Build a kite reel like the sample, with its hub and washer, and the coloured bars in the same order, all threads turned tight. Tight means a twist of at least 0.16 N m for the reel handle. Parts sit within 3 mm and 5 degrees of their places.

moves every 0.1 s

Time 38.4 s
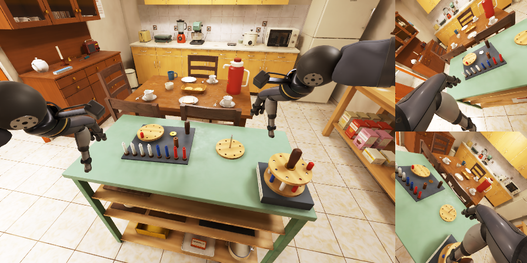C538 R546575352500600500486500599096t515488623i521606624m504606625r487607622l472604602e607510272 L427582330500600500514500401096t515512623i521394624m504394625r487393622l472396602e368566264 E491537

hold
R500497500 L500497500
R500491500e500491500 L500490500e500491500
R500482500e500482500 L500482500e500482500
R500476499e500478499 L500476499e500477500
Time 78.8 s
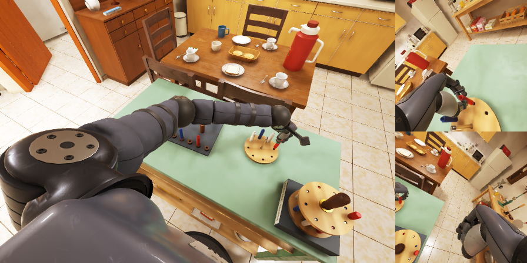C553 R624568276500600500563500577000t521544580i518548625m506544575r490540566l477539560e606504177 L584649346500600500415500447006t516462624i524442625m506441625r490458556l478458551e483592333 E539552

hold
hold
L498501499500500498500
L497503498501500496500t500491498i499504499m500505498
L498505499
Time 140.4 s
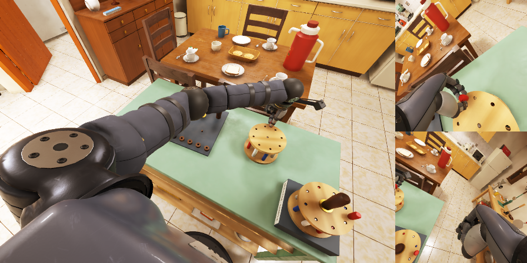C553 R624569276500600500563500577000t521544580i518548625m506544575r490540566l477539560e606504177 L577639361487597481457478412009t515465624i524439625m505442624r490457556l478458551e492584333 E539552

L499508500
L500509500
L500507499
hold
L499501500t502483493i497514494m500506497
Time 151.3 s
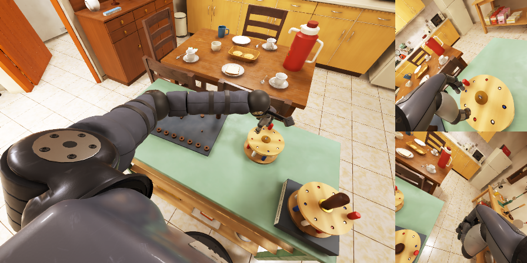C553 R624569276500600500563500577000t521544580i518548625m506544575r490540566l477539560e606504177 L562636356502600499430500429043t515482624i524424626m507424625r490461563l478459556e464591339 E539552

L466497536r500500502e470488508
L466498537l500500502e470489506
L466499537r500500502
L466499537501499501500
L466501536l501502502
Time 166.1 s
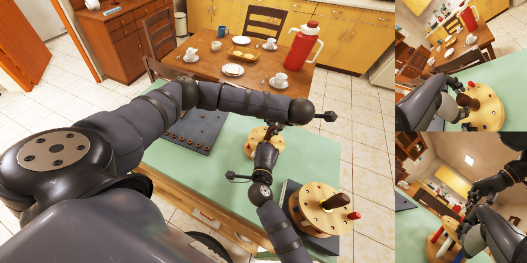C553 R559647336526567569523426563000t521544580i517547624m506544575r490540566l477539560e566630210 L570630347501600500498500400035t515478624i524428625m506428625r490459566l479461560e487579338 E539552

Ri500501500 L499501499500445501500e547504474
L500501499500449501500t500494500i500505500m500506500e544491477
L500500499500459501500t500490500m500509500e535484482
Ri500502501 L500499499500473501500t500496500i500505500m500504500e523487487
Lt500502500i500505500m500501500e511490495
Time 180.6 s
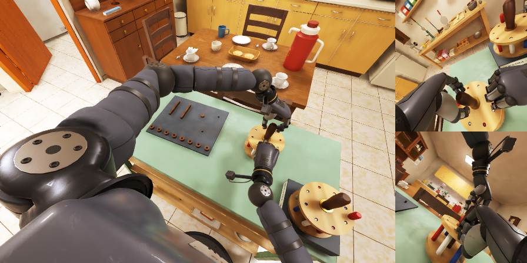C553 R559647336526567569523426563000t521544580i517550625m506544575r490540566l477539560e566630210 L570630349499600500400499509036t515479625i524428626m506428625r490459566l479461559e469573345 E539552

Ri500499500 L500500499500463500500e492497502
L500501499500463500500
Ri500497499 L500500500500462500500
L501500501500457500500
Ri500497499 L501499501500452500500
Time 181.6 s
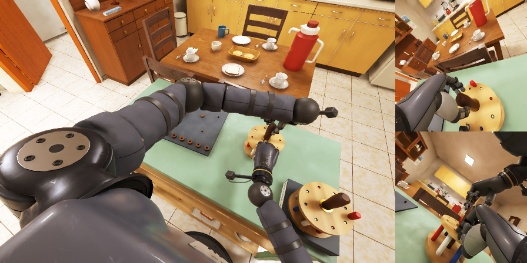C553 R559647336526567569523426563000t521544580i517548624m506544575r490540566l477539560e566630210 L570630349501600500510500401036t515479625i524428626m506428625r490459566l479461560e490579336 E539552

Ri501497499 L500501499500446501500t500496500i500505500m500503500e547503471
Ri500498499 L499501498499455501500t500494500i500507500m500505500e539494477
L499500499499467501500i500507500m500505500e529488484
Ri500497499 L499500500500483501500t500495500i500506500m500505500
L500499501500497501500t501500500i500502500m500505500e504492499
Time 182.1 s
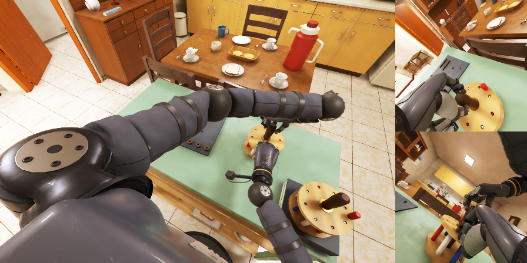C553 R559647336526567570524426563000t521544580i517548624m506544575r490540566l477539560e566630210 L570630349500600500565500424026t514475625i524435626m506433626r490459566l479461560e507577326 E539552

L499500500500511500500t501495499i499504499m500502499e492494509
Ri501496499 L500500500500523500500t502487497i499507498m500504498r500500498l500500498
Ri500497499 L500500500500536500500t502479494i498510497m500507497r500500497l500500497
Ri500499500 L500500501500546500500t501478493i498511496m500508497
L499500501500551500500t501478493i498512496m500509497r500500497l501500497
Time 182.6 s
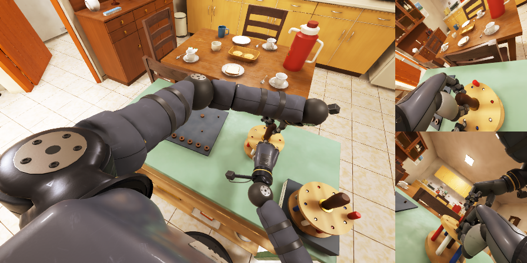C553 R559647336526567570524426563000t521544580i517547624m506544575r490540566l477539560e566630211 L570631349500600500510500400024t515473624i524436626m506434625r490459563l479461557e495575335 E539552

L499500501499552500500r500500497
L499500501499552500500l501499498
L499500501500552499500r500500497l500500498e457490517
Ri499500500 L500500501500552499500
Ri500501500 L500500501499551500500r500500497l500500498
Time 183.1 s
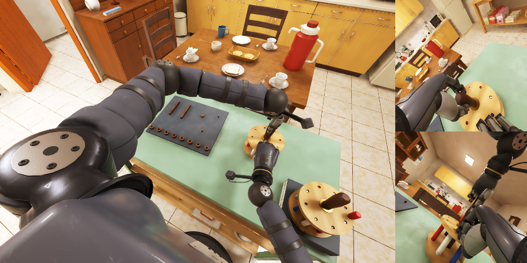C553 R559646336526567570524426563000t521544580i517547624m506544575r490540566l477539560e566630210 L570631348499600500423499437023t515473624i524435626m506434625r491460559l479461554e474571345 E539552

L499500501499545500500
L499500501499538499500
L500500501500535499500t500479494r499499498l500499499
Ri500501500 L500500502500535499500
L500500502499534500500
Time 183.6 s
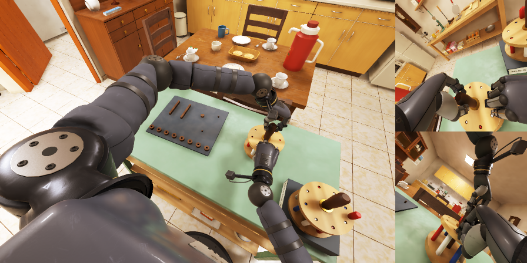C553 R559646336526567570524426563000t521544580i518547624m506544575r490540566l477539560e566630210 L570631348500600500400500503023t515473624i524435626m506434625r490459557l479460552e468569346 E539552

L500500502499533500500
L501500502500536500500r500498499l500499499
L501500502500540500500
L501500501499540500500
Ri499501501 L501500500499534500500
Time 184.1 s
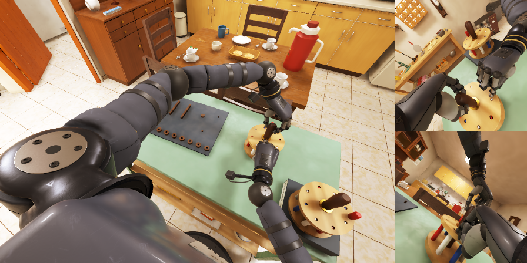C553 R559646336526567569524426563000t521544580i518547624m506544575r490540566l477539560e566630210 L570631349500600500425500567023t515473624i524435626m506434625r490457556l478459551e479574342 E539552

L501500500499526500500t499486496i499508498m500506498
Ri499502501 L501499500500515500500t500497500i500502500m500501500
Ri499500500 L500499500500507501500t500501500i500499500m500499500
L500500500t500502500i500497500m500497500
Lt500503500i500496500m500496500
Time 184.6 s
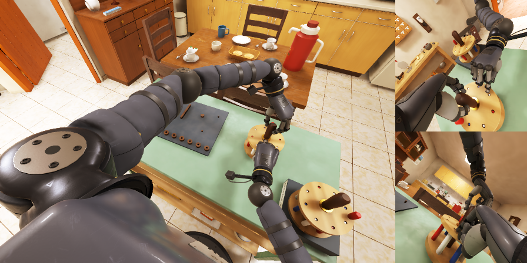C553 R559647336526567569524426563000t521544580i517549625m506544575r490540566l477539560e566630210 L570630349500600500440500580028t515476625i525433626m506432625r490457556l478459551e488573339 E539552

Lt500505500i500494500m500495500r500501501l500500501
Ri500499500 Lr500502504l500501504
Lt500502500l501503504
L500500500500499500500r500501507l501502505
L500500500500494500500i499500500r500501505l500500503
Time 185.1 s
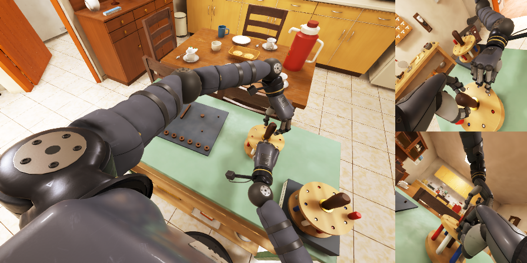C553 R559647336526567569524426563000t521544580i517549625m506544575r490540566l477539560e566630210 L570630349500600500439500579037t515479625i525428626m506428625r490459562l479461556e487573339 E539552

L500500502500486500500r500500504l500500503
Ri500498499 L499500502500473500500r500500502l500500503
L499500501500461500500r500500502
Ri500497499 L499500500500458500500
Ri500498499 L500499499500460499500
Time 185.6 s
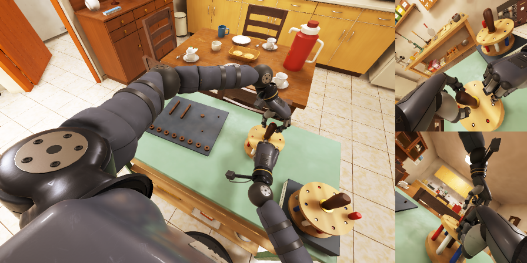C553 R559647336526567569523426563000t521544580i517548625m506544575r490540566l477539560e567630210 L570631349499600500405499530037t515479625i524428626m506428625r490460566l478461559e473574344 E539552

L501499499500462499500
Ri500497499 L501500499499464500500
Ri500499500 L500500499499464500500
Ri500497499 L500500500500463500500
Ri500499499 L500500501500460500500
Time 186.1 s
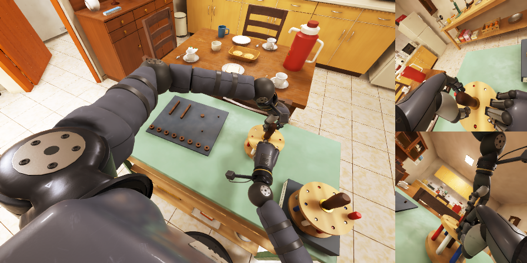C553 R559646336526567570523426563000t521544580i517547624m506544575r490540566l477539560e566630210 L570631349500600500407499463037t515479625i524428626m506428625r490460566l478461559e467571346 E539552

L501500500500456500500
Ri500499500 L501499500500452500500
Ri499503501 L501500500500448500500
Ri499502501 L501500500501446501500e542508485
Ri500498499 L500501500500445501500
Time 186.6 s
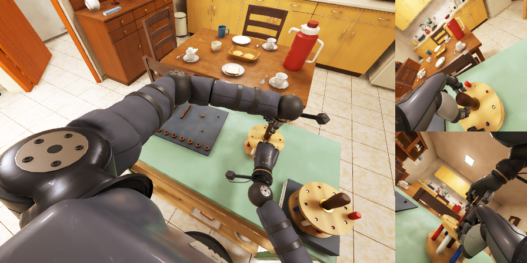C553 R559647336526567569523426563000t521544580i517549625m506544575r490540566l477539560e566630210 L570630349501600500475500403037t515479625i524428626m506428625r490460566l478461559e481576341 E539552

L501500500500444501500
L500501500500444501500e549507472
Ri500497499 L500500499500448501500t500493500i500507500m500505500
L499501498499459502500e535496477
L499501498499472501500i500508500m500505500e524491485
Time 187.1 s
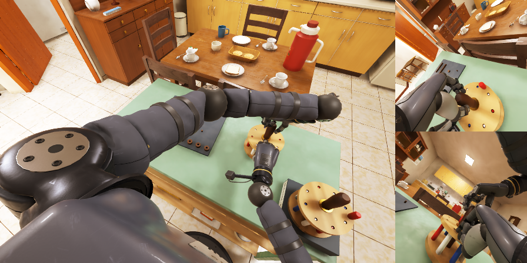C553 R559646336526567570524426563000t521544580i517548624m506544575r490540566l477539560e566630210 L570631349500600500561500420028t515475625i524433626m506432626r490460566l478461559e504578328 E539552

Ri500497499 Lt500499499i500505499m500506499
L499500501500502500500t500496499m500501499
Ri500498499 L499500500500515501500t501488497i499506498m500504498r500500499l501500499
Ri500499499 L500500500500526500500t502479495i499508498m499506498r500500497l501500497
L500500500500539500500t502477493i498511497m499508497e468495524
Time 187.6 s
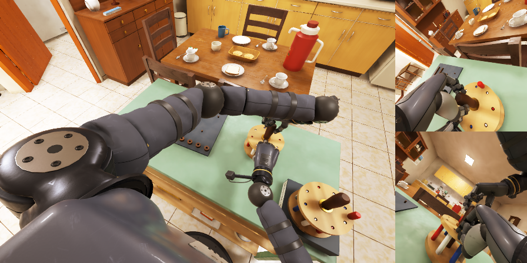C553 R559647336526567570524426563000t521544580i517548624m506544575r490540566l477539560e566630210 L570631349500600500541500409024t515474625i524435626m506434625r490460564l479461558e502577329 E539552

Ri500500499 L499500501500548500500r500500497
Ri499502500 L499500501500552500500m500508497r500500497l501499498
L499500501500553500500i499512496l501499498
Ri501495499 L499500501499553500500r500500497l501499498
Ri501496499 L499500501499553500500t500479493r500500497l500500498
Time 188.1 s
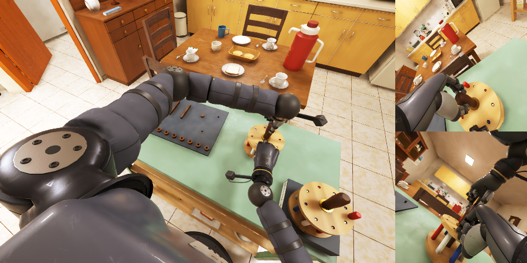C553 R559647336526567569524426563000t521544580i517548624m506544575r490540566l477539560e566630210 L570631349499600500448499415023t516473624i524435626m506434625r490460560l479460554e480574342 E539552

Ri500498500 L499500501500552499500
Ri499501501 L499500501500549499500t500479494r500499497l500500498e473490508
L500500501499544500500
Ri500499500 L500500501499539500500
Ri500498499 L500500501500536499500r499499499l500499499
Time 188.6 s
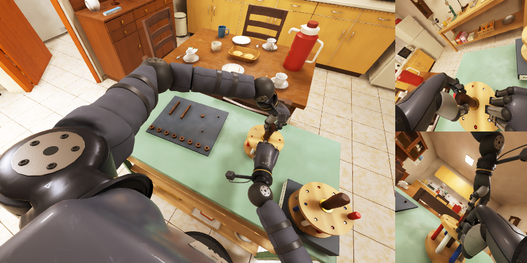C553 R559647336526567569523426563000t521544580i517548625m506544575r490540566l477539560e566630210 L570631349499600500402499482023t516473624i525435626m506434625r490459557l479460552e468570346 E539552

L500500501500535499500
L500500502499535499500
Ri500499500 L501500502499536500500r500498499l500499499
Ri500501500 L501500502500540500500
Ri500499500 L501500501500542500500
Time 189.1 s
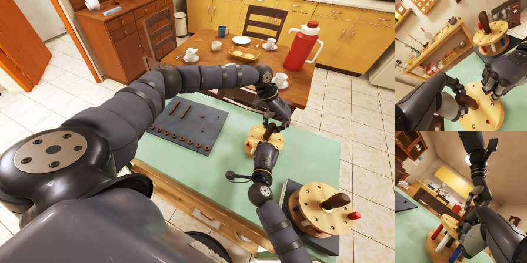C553 R559647336526567569523426563000t521544580i517548625m506544575r490540566l477539560e566630210 L570631349500600501413499550023t516473624i525435626m506434625r490457556l478458551e474573344 E539552

Ri500497499 L501500500499538500500
Ri500499499 L501500500499531500500t500482495i498510497m500507498
L501499500499520500500t500492498i499504499m500503499
L501499500500510500500t500501500i500499500m500499500
Lt500502500i500498500m500498500
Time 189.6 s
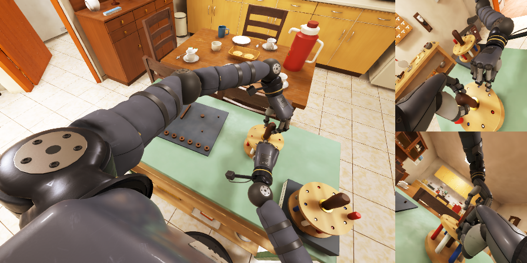C553 R559647336526567570524426563000t521544580i517546624m506544575r490540566l477539560e566630210 L570631349500600500440500580026t516475625i525434626m506433625r490457556l478458551e487574339 E539552

Ri500499500 Lt500503500i500497500m500497500
Lt499503500i500496500m500496500
Ri500501500 Lt499504500i500494500m500495500r500502504l500501503
Lm500497500r500501503
Lt499501500i499498500r500502507l501502506
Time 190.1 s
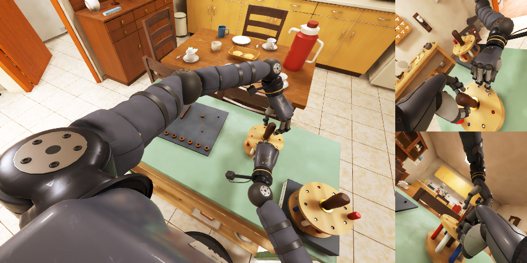C553 R559647336526567569524426563000t521544580i517548624m506544575r490540566l477539560e566630210 L570631349500600500440500580037t515479625i525427626m506428625r490458559l478459553e488574339 E539552

Ri500499500 L500500500500496500500r500500504l500501503
Ri500498499 L500500501500490500500r500500504l501502504
Ri500497499 L499501502500479500500r500500502l501501503
L499500502500466500500r500500502
Ri500497499 L499500501500458500500r500500502e462494513
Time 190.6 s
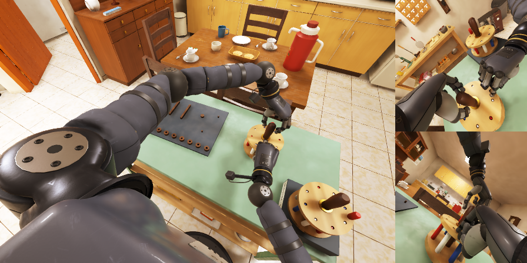C553 R559647336526567569524426563000t521544580i517548624m506544575r490540566l477539560e566630210 L570631350499600501414499550036t515479625i524428626m506428625r490459564l479461559e478575342 E539552

Ri500498499 L499500499500459500500r500500502l500500501
Ri500497499 L500500499500462499500r500501501
L501499499499463499500r500501501e485494504
Ri500498499 L501499499499464500500
Ri501497499 L500500499500464500500
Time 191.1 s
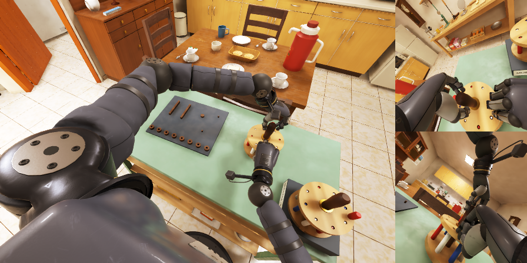C553 R559647336526567570524426563000t521544580i517547624m506544575r490540566l477539560e566630210 L570631349499600500402499482036t515479625i524428626m506428625r490460566l479461559e467570346 E539552

Ri501496498 L500500500500463500500
L501500501500459500500
Ri500495498 L501500501500454500500
Ri500497499 L501500500500450500500
Ri500497499 L501500500500447500500
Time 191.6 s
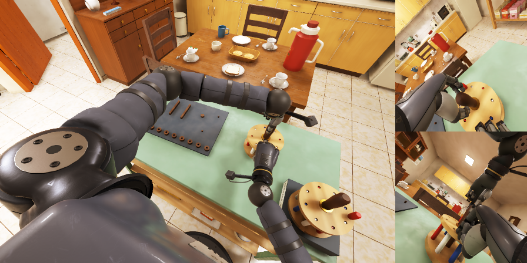C553 R559646336526567570523426563000t521544580i518546624m506544575r490540566l477539560e566630210 L570631350500600499447499415036t515479625i524428626m506428625r490460566l479461559e475574343 E539552

Ri501494498 L501500500501445500500e545508483
L501501500500445501500
Ri501494497 L501500500500445501500
Ri501497498 L500501499500445502500t500497500i500503500m500501501e547504471
L499500499500453502500t500494500i500506500m500509501
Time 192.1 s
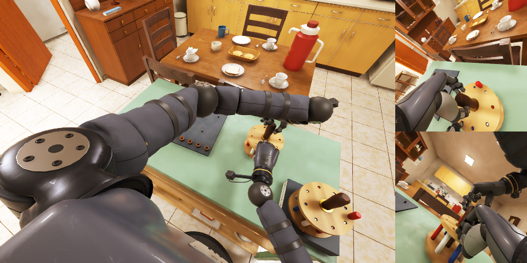C553 R559647336526567570524426563000t521544580i518545623m506544575r490540566l477539560e566630210 L570631350500600500545500411034t515478625i524429626m506428625r490460566l479461559e499579331 E539552

Ri501495498 L499500499500464501500i500507500m500507501
Ri500496499 L499501499500480500500t500497500i500507500m500506500
L499500500500495500500t501495499i500503499m500502498
Ri501493497 L500500500499509500500t502487497i499505498m500506497r500500498l500499498
Ri501496498 L500500500499520500500t502482495i499506497m500508496r500500497l501500497
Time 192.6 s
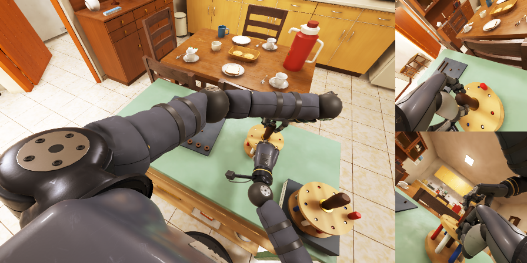C553 R559646336526567570524426563000t521544580i518544623m506544575r490540566l477539560e566630210 L570631350500600500558500418025t515474625i524435625m506434625r490459565l479461558e505579326 E539552

L500500500500533500500t501485496i499506498m500506497
L500500501500545500500i499507498m500507497r500500497l501499497e464495526
Ri501495498 L500500501500551500500t500484495i499508498m500508497r500500497l501499498
L500500501500552500500t501482495i499509498m500509497l500500498
Ri501494497 L500500501500552500500t501480494m500510497r500500497l500500498e456490521
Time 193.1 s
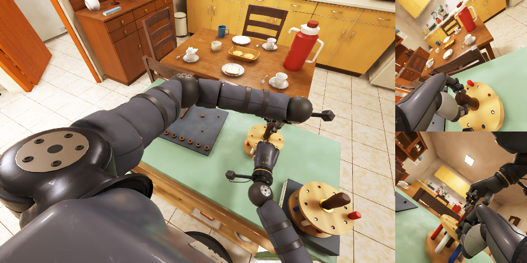C553 R559646336526567570524426563000t521544580i518545623m506544575r490540566l477539560e566630210 L570631350499600500475500403024t516474624i524435625m506435625r490460561l479460555e487577339 E539552

Ri501494497 L500500501500553500500t501479494l500500498
L499500501499552499500r500499497l500499498
Ri500494498 L499500501499551499500l500499498e468490510
L500500501500546499500e479483508
Ri501494497 L500500501500540499500t500480494i498510497r499499498l500499499
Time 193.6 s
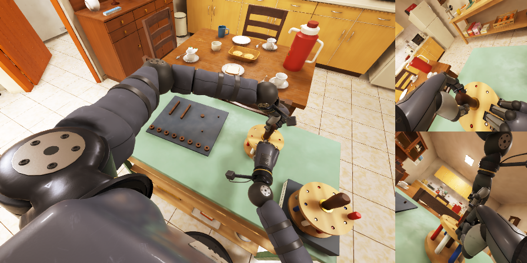C553 R559646336526567570523426563000t521544580i518543623m506544575r490540566l477539560e566630210 L570631349499600500408500462023t516473624i524435625m506435625r490459557l479459552e469571346 E539552

Ri500496498 L500500501499536500500
Ri500497498 L500500502499534500500
Ri500496498 L500500502500534499500
L500500502500534499500
Ri501495498 L501500502499536500500
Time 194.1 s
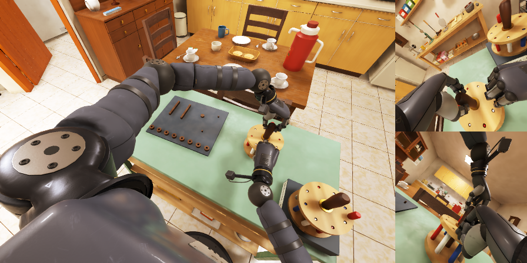C553 R559646336526567570523426563000t521544580i518544623m506544575r490540566l477539560e566630211 L570631350500600501403500526024t516473624i524435625m506435625r490458556l478459551e469571346 E539552

L501500502499540501500
L501500502500541500500
Ri501494497 L500500501499536500500
L500500501499528500500t499486496i499507498m500507498r500499500
Ri501495498 L501500501500516500500t500496499i500502499m500502499
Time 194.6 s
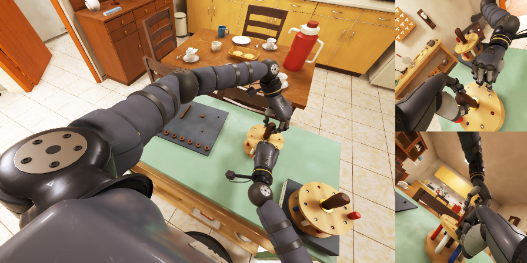C553 R559646336526567570524426563000t521544580i518543622m506544575r490540566l477539560e566630210 L570631349500600500437500578024t516473624i524435625m507434625r490458556l478459551e485574340 E539552

L501500501500507500500t500501500i500499500m500499500r500501500
Lt500502500i500498500m500498500r500501500
Ri500497498 Lt499503500i500497500m500497500
Lt499504500i500495500m500495500
Ri500498499 L500500500t499504500i499495500m500495500r500500502l500501504
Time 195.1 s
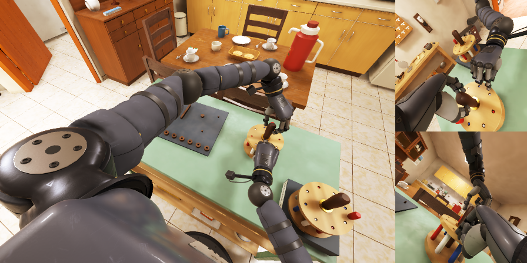C553 R559647336526567570524426563000t521544580i518543622m506544575r490540566l477539560e566630210 L570631350500600500440500580033t516477624i524430625m507430626r490459557l478459551e488574339 E539552

Ri500498499 Lt499502500r500501506l500501503
Lr500501505l501502506
L500500500500495500500t499500500l501501504
Ri500497498 L500500501500487500500r500500502l501501504
Ri500496498 L499500501500474500500i500501500r500500502
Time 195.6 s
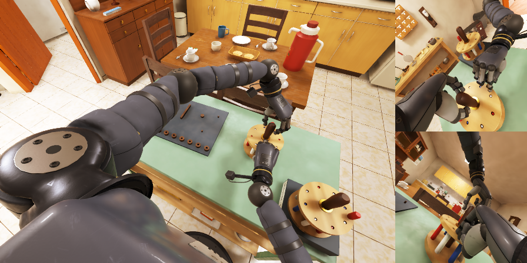C553 R559647336526567570524426563000t521544580i518544623m506544575r490540566l477539560e566630210 L570631350500600500429500571037t515479624i523427626m507427626r490460563l479461558e485574340 E539552

L499500501500462500500r500500502l500500502e461499513
Ri500497499 L499500500500458500500r500500502
Ri500496498 L500500500500461500500r500500502
Ri501495498 L501500499500463500500
Ri501494497 L501500499499464500500
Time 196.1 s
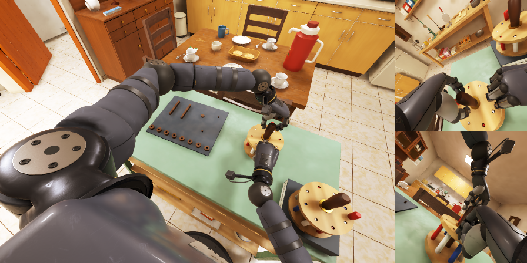C553 R559646336526567570524426563000t521544580i518544623m506544575r490540566l477539560e566630210 L570631350499600500400499505036t515479624i523428625m507427626r490460566l478461560e469571345 E539552

L500500499499465500500
Ri501493497 L500500500500465500500
L500500501500463500500
Ri501493497 L501499500500458499500
Ri502493496 L501500500501453500500
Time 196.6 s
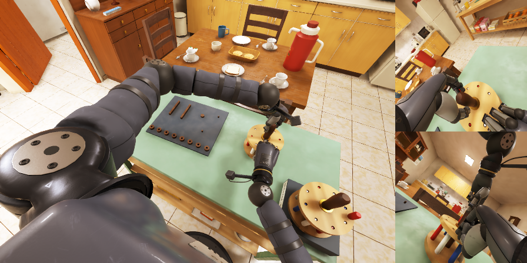C553 R559646336526567570523426563000t521544580i518542622m506544575r490540566l477539560e566630210 L570631350500600499421500438036t515479624i523428625m507427626r490460566l478461560e470571345 E539552

L501500500500449500500
L501500501500446500500
Ri501494497 L501501501500445501500e546509482
L501500500500445501500
Ri501493497 L500500499500445501500
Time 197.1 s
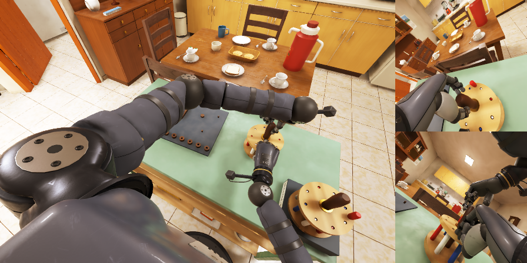C553 R559646336526567570524426563000t521544580i520541622m506544575r490540566l477539560e566630210 L570631350501600500510500401036t515479624i523428625m507427626r490460566l478461560e490577337 E539552

Ri500491496 L499501499500446501500t500496500i500504500m500504500e547504472
Ri500492496 L499501499500455502500t500495500i500505500m500506500
Ri501492496 L500500499500467501500t500495500i500505500
Ri501494496 L499501500500483501500t500501500i500505500m500506500
Ri501495497 L499500501500497500500t500499500i500501500m500501500
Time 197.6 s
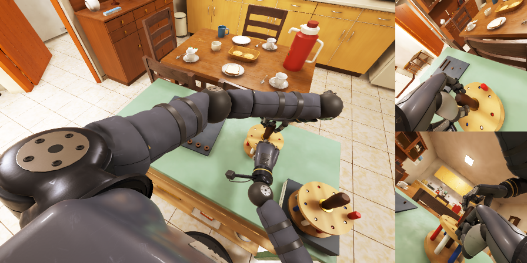C553 R559646336526567570524426563000t521544580i519540621m506544575r490540566l477539560e566630211 L570631350500600500565500424028t515477625i523434626m507434626r490460566l478461560e506578326 E539552

Ri501496498 L500500500499511500500t501492498i500503499m500504498r500500499l501500499
Ri500497498 L500500500499523500500t501483496i499506498m499506497r500500497l501500497
L500500501500536500500t501485496
L500500501500546500500t500486497m500507498r500500497e462494526
L499500501500551500500t500484496i499507498r500500497l501500498
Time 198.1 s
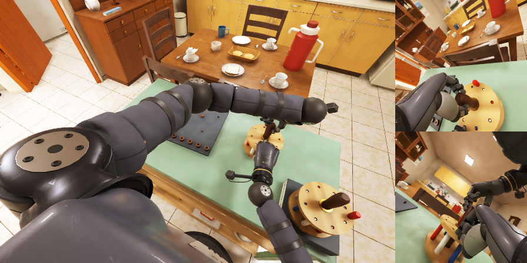C553 R559646336526567570524426563000t521544580i518541621m506544575r490540566l477539560e566630211 L570631350500600500511500401025t516474624i523435625m506435625r490460562l479461557e495578334 E539552

Ri501495498 L499500501500553500500t500482495i499508498m500508497l501500498
L499500501500553500500t500480494i499509497m500509496r500500497l500500498e455490521
Ri501494498 L499500501499553500500r500500497l500500498
L499500501499552499500l500500498
L499500501500550499500r500499498l500499498e470490509
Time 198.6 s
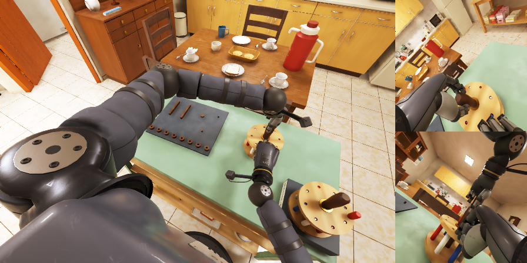C553 R559646336526567570524426563000t521544580i519541622m506544575r490540566l477539560e566630210 L570631350499600500423499436024t516473624i524435625m507435625r490460558l479461553e473573344 E539552

Ri501494496 L499500501500545499500e481482508
Ri501494496 L500500502499539500500
Ri500497498 L500500502499536500500t499482495r500499499l500499499
Ri501496498 L500500502500535499500
L500500502500534499500
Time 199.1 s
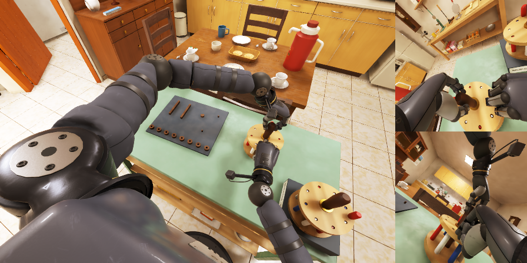C553 R559646336526567570524426563000t521544580i519541621m506544575r490540566l477539560e566630211 L570631350499600501400499503024t516473624i524435625m507434625r490459557l478459552e468568347 E539552

Ri501495498 L501500502499534500500m499509497r499499499l500499499
Ri500496498 L501500502499537500500
Ri499496498 L501500502500541499500e528519489
L501500502500540499500
L501500501499534500500
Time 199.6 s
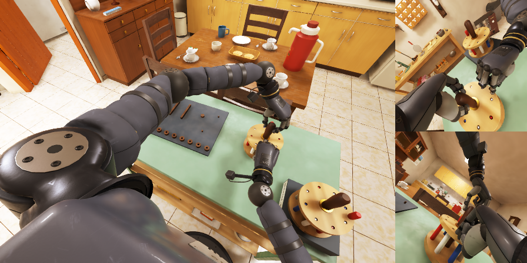C553 R559646336526567570524426563000t521544580i518541622m506544575r490540566l477539560e566630210 L570631350500600500426500567024t516473624i524435625m506435625r490458556l478458551e479575342 E539552

Ri501495498 L501500501499526500500t499489497i499506499m500505498r500499500
L501500501499515500500t500498500i500501500m500501500r500499500
Ri501496498 L501500501500506500500t500501500i500499500m500499500r500501500
Ri500496498 L501500501t500502500i500497500m500497500r500501500
Lt499503500i500497500m500496500
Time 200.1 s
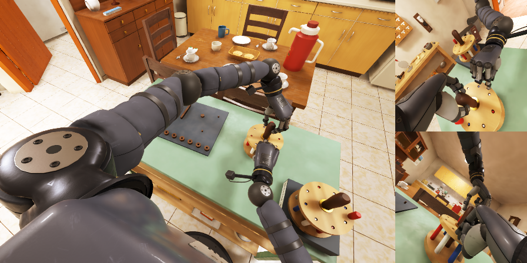C553 R559646336526567570524426563000t521544580i518541622m506544575r490540566l477539560e566630210 L570631350500600500440500580028t517476624i524432625m506432625r490458556l478458551e488575339 E539552

Ri500497498 Lt499504500i500497500
Lt500503500
R501502500i499498499 L500500500500499500500t499499500i500499500r500501502l500500502
R501499500 L500500501500494500500t499498500r500501506l501502505
R500497501 L499500502500485500500r500501505l501503505
